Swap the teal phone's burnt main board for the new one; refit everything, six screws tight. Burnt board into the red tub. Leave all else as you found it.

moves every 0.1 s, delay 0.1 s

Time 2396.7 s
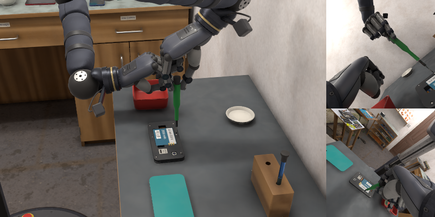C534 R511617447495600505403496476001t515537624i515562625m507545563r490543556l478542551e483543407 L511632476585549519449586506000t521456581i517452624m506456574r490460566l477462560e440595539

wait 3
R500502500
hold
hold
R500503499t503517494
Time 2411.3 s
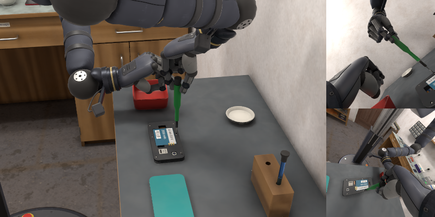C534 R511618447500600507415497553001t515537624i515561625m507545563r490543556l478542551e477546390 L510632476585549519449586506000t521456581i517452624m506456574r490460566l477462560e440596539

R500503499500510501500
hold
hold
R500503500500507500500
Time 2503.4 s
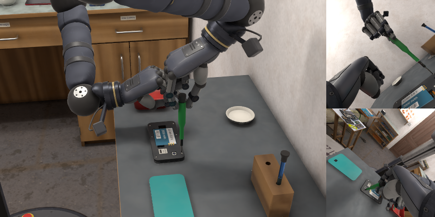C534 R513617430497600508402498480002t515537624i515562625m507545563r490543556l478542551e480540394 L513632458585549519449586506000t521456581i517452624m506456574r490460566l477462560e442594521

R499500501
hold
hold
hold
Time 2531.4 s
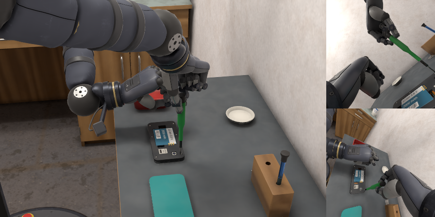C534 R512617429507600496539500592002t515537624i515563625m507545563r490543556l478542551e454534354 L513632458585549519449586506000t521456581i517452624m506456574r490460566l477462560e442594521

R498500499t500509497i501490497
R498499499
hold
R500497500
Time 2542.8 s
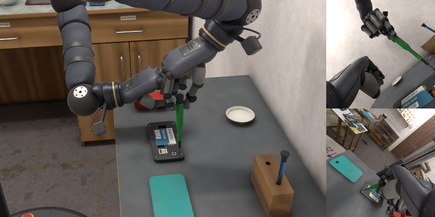C534 R512617429496600506403497476002t516537624i516562625m507545563r490543556l478542551e480539394 L513632458585549519449586506000t521456581i517452624m506456574r490460566l477462560e442594521

hold
hold
hold
R501500501
R502499502
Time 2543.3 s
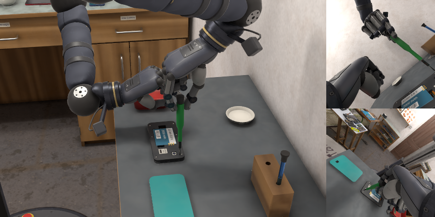C534 R512617429496600506403497476002t516537624i516562625m507545563r490543556l478542551e481540394 L513632458585549519449586506000t521456581i517452624m506456574r490460566l477462560e442594521

R502499502
hold
hold
hold
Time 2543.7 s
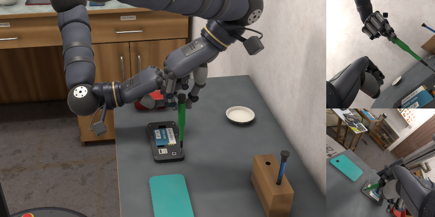C534 R513617430496600506403497476002t516537624i516562625m507545563r490543556l478542551e481540395 L513632458585549519449586506000t521456581i517452624m506456574r490460566l477462560e442594521

hold
hold
hold
R499500500
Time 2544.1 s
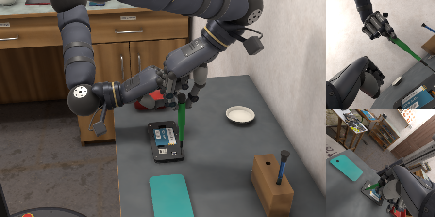C534 R513617430496600506403497476002t516537624i516562625m507545563r490543556l478542551e481540395 L513632458585549519449586506000t521456581i517452624m506456574r490460566l477462560e442594521

R498500499
R498501499
R498500499
R498500499
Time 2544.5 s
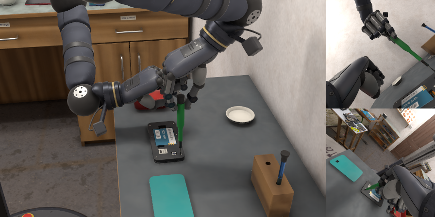C534 R512617429496600506403497476002t516537624i516562625m507545563r490543556l478542551e481540395 L513632458585549519449586506000t521456581i517452624m506456574r490460566l477462560e442594521

R499499499
R499499498
hold
R499498499
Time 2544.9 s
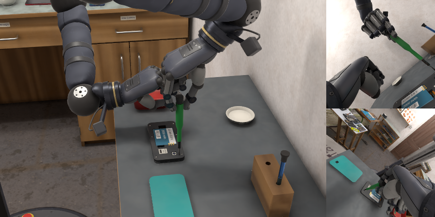C534 R512617429496600505403497476002t516537624i516562625m507545563r490543556l478542551e480540394 L513632458585549519449586506000t521456581i517452624m506456574r490460566l477462560e442594521

R499497500
R500497500
hold
hold
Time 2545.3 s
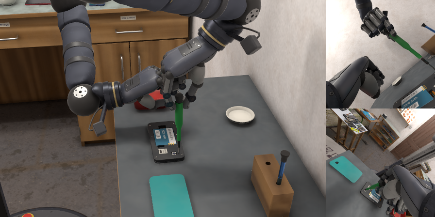C534 R511616429496600505403497476002t516537624i516562625m507545563r490543556l478542551e480539393 L513632458585549519449586506000t521456581i517452624m506456574r490460566l477462560e442594521

hold
R500499501
R501499502
R503499503
R504500504
R504500504
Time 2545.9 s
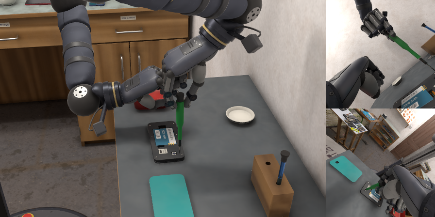C534 R512616429496600506403497476002t516537624i516562625m507545563r490543556l478542551e481539395 L513632458585549519449586506000t521456581i517452624m506456574r490460566l477462560e442594521

R503501503
R501501502
hold
R500500500
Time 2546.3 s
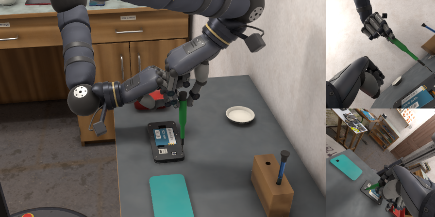C534 R513616431495600505403497476002t516537624i516562625m507545563r490543556l478542551e481540396 L513632458585549519449586506000t521456581i517452624m506456574r490460566l477462560e442594521

Rt500508497
hold
R500500500
hold
hold
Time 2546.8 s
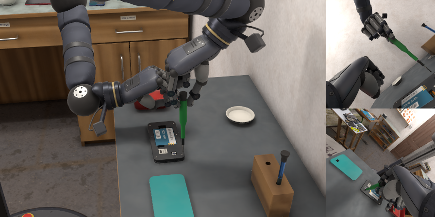C534 R514616431496600506403497476002t515536624i516562625m507545563r490543556l478542551e481540396 L513632458585549519449586506000t521456581i517452624m506456574r490460566l477462560e442594521

R499501499
hold
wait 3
R499500499
hold
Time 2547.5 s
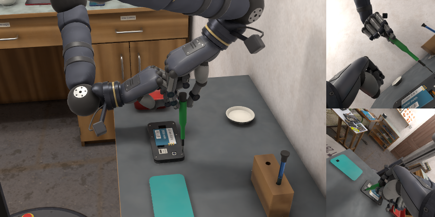C534 R513617430496600506403497476002t515536624i516562625m507545563r490543556l478542551e481540396 L513632458585549519449586506000t521456581i517452624m506456574r490460566l477462560e442594521

hold
hold
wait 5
R500501500
R500501501
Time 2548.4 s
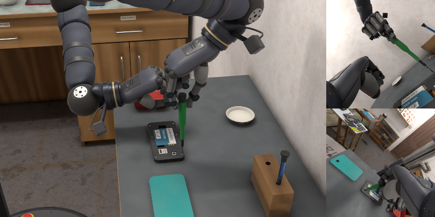C534 R513617430496600506403497476002t515536624i516562625m507545563r490543556l478542551e481540396 L513632458585549519449586506000t521456581i517452624m506456574r490460566l477462560e442594521

hold
Rt502509498i501491497
hold
hold
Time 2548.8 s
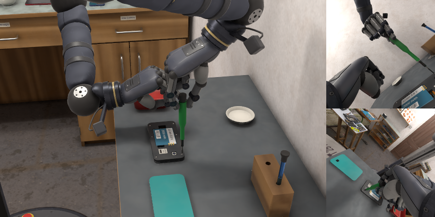C534 R513617430496600505403497476002t516536624i516562625m507545563r490543556l478542551e481540396 L513632458585549519449586506000t521456581i517452624m506456574r490460566l477462560e442594521

hold
hold
hold
hold
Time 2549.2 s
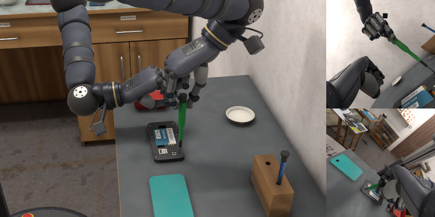C534 R513617430496600506403497476002t516536625i516561625m507545563r490543556l478542551e481540396 L513632458585549519449586506000t521456581i517452624m506456574r490460566l477462560e442594521

hold
hold
hold
hold
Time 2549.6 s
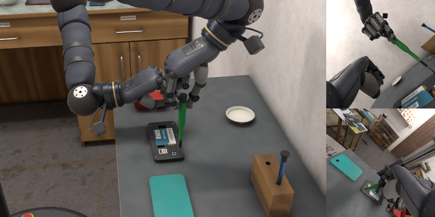C534 R513617430496600506403497476002t516536625i516561625m507545563r490543556l478542551e481540396 L513632458585549519449586506000t521456581i517452624m506456574r490460566l477462560e442594521

hold
hold
Rt500510497
hold
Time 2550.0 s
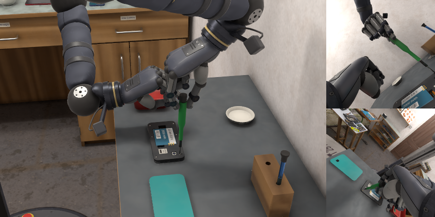C534 R513617430496600506403497476002t516536625i516561625m507545563r490543556l478542551e481540396 L513632458585549519449586506000t521456581i517452624m506456574r490460566l477462560e442594521

hold
hold
hold
hold
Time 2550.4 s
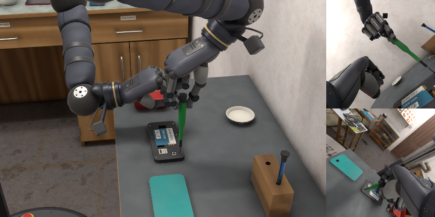C534 R513617430496600506403497476002t516536625i516562625m507545563r490543556l478542551e481540396 L513632458585549519449586506000t521456581i517452624m506456574r490460566l477462560e442594521

hold
hold
hold
hold
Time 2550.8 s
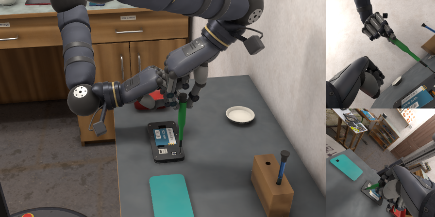C534 R513617430496600506403497476002t516536625i516562625m507545563r490543556l478542551e481540396 L513632458585549519449586506000t521456581i517452624m506456574r490460566l477462560e442594521

hold
hold
hold
hold
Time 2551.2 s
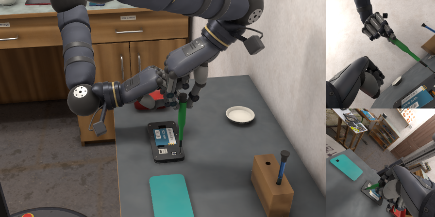C534 R513617430496600506403497476002t516536625i516562625m507545563r490543556l478542551e481540396 L513632458585549519449586506000t521456581i517452624m506456574r490460566l477462560e442594521

hold
hold
hold
hold
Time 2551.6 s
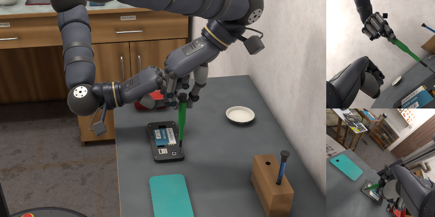C534 R513617430496600506403497476002t516536625i516562625m507545563r490543556l478542551e481540396 L513632458585549519449586506000t521456581i517452624m506456574r490460566l477462560e442594521

hold
hold
hold
hold
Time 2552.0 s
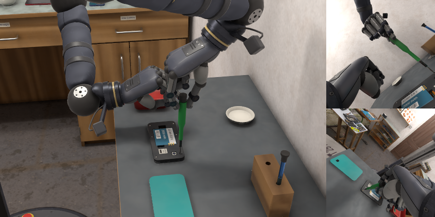C534 R513617430496600506403497476002t516536625i516562625m507545563r490543556l478542551e481540396 L513632458585549519449586506000t521456581i517452624m506456574r490460566l477462560e442594521

hold
hold
hold
hold
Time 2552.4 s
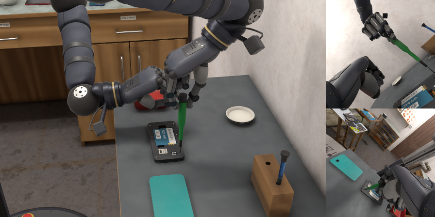C534 R513617430496600506403497476002t516536625i516562625m507545563r490543556l478542551e481540396 L513632458585549519449586506000t521456581i517452624m506456574r490460566l477462560e442594521

hold
hold
hold
R500499500
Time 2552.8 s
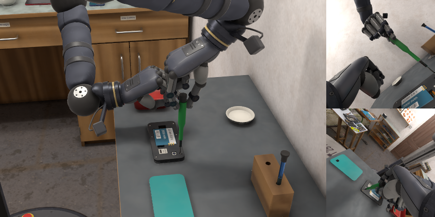C534 R513617430496600506403497476002t516536625i516562625m507545563r490543556l478542551e481540396 L513632458585549519449586506000t521456581i517452624m506456574r490460566l477462560e442594521

hold
R500498500
hold
hold
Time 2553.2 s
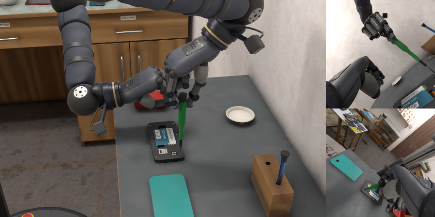C534 R513617430496600506403497476002t516536625i516562625m507545563r490543556l479541551e481540396 L513632458585549519449586506000t521456581i517452624m506456574r490460566l477462560e442594521

hold
hold
Rl501499501
hold
hold
Rl501499501
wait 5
R500500499
hold
R501500499
hold
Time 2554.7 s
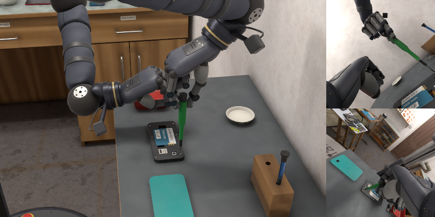C534 R513617430496600505403497476002t516536625i516562625m507545563r490543556l479540552e481540396 L513632458585549519449586506000t521456581i517452624m506456574r490460566l477462560e442594521

R501500500
hold
hold
hold
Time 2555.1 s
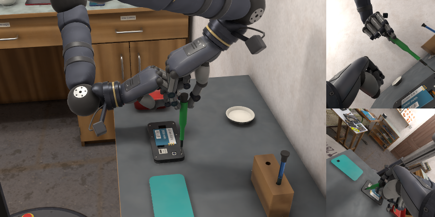C534 R514617430496600505403497476002t516536625i516562625m507545563r490543556l479540552e481540396 L513632458585549519449586506000t521456581i517452624m506456574r490460566l477462560e442594521

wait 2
R500501500
hold
R499501501
R499501500
hold
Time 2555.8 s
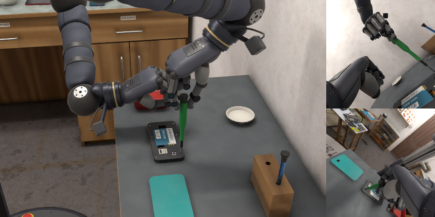C534 R514617430496600506403497476002t516536625i516562625m507545563r490543556l479540552e481540396 L513632458585549519449586506000t521456581i517452624m506456574r490460566l477462560e442594521

hold
hold
hold
hold
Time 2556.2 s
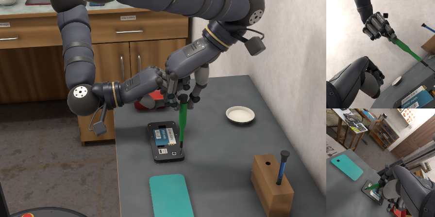C534 R514618430496600506403497476002t516536625i516562625m507545563r490543556l479540552e481540396 L513632458585549519449586506000t521456581i517452624m506456574r490460566l477462560e442594521

hold
R499499499
hold
R500500498
R500500498
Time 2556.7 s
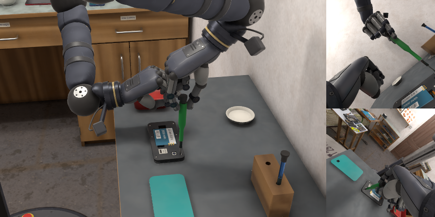C534 R513617429496600505403497476002t516536625i516562625m507545563r490543556l479540552e481540395 L513632458585549519449586506000t521456581i517452624m506456574r490460566l477462560e442594521

R499500498
R499499498
Re501496499
R500498499
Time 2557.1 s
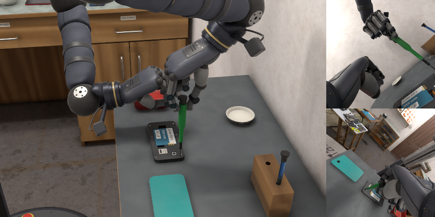C534 R513617428496600506403497476002t516536625i516562625m507545563r490543556l479540552e481540395 L513632458585549519449586506000t521456581i517452624m506456574r490460566l477462560e442594521

R500496500
hold
hold
hold
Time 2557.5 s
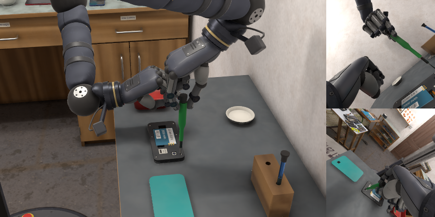C534 R513616428496600506403497476002t516536625i516562625m507545563r490543556l479540552e481539394 L513632458585549519449586506000t521456581i517452624m506456574r490460566l477462560e442594521

hold
R500499501
R501499504
R502498506
R502499506
R502501505
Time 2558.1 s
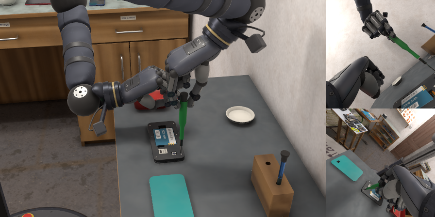C534 R514616430496600506403497476002t516536625i516562625m507545563r490543556l479540552e481539396 L513632458585549519449586506000t521456581i517452624m506456574r490460566l477462560e442594521

R501502503
R501502502
R500502501
R500502500
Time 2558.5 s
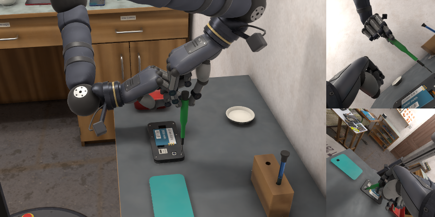C534 R514617431496600506403497476002t516536625i516562625m507545563r490543556l479540552e482540398 L513632458585549519449586506000t521456581i517452624m506456574r490460566l477462560e442594521

hold
hold
R500500500
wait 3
R500500500
hold
hold
R499500500
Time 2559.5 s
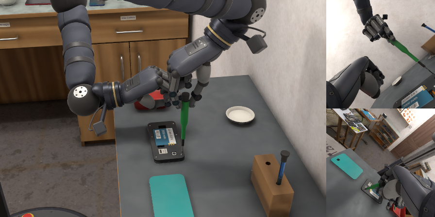C534 R514617431496600506403497476002t516536625i516562625m507545563r490543556l479540552e482540398 L513632458585549519449586506000t521456581i517452624m506456574r490460566l477462560e442594521

hold
hold
R500500500
hold
R500500500
hold
hold
R500500500
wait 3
R501499500
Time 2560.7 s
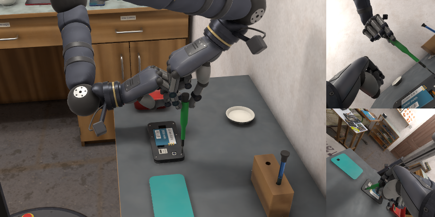C534 R514617431496600506403497476002t516536625i516562625m507545563r490543556l479540552e482540398 L513632458585549519449586506000t521456581i517452624m506456574r490460566l477462560e442594521

hold
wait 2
R499500500
hold
R499500499
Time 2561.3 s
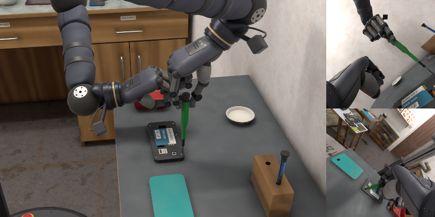C534 R515617431496600506403497476002t516536625i516562625m507545563r490543556l479540552e482540398 L513632458585549519449586506000t521456581i517452624m506456574r490460566l477462560e442594521

hold
hold
hold
hold
